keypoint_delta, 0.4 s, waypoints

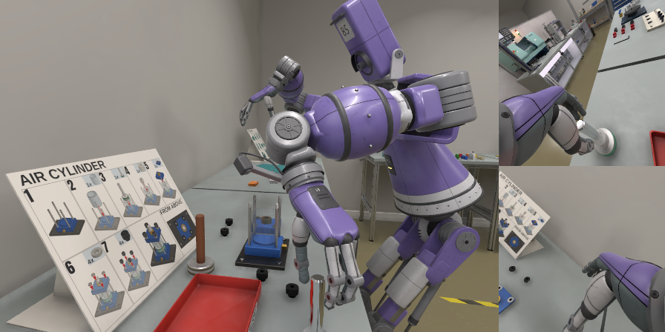R 36 12 1105, 0 100 0, -100 0 2, 96, tips 15 -12 123, 21 106 124, 4 106 125, -13 107 122. L 97 226 379, 0 100 1, -48 -1 88, 46, tips 15 -16 124, 24 -77 125, 6 -77 125, -10 -40 66. Base. Camera 350, 0 16 99, 100 0 0

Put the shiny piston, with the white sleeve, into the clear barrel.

R500500500 L499500500507500486494500511t500491500i500508500m500508500r500500500 B500500500
